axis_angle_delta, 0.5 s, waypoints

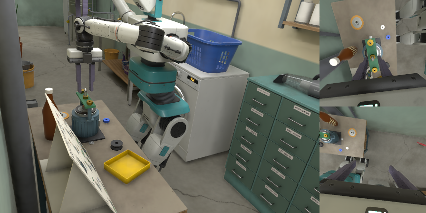R 340 -278 1206, 0 0 -100, 0 -100 0, 128. L 433 154 989, -1 1 -100, -100 -1 0, 38. Base. Camera 699 1192 1432, -47 -77 -43, -87 48 11

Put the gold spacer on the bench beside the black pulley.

right position: 0.0 0.0 0.0
left position: 0.0 0.0 -3.2; rotation: -0.47 -0.39 0.79 0.6
base: 0.0 0.0 0.0
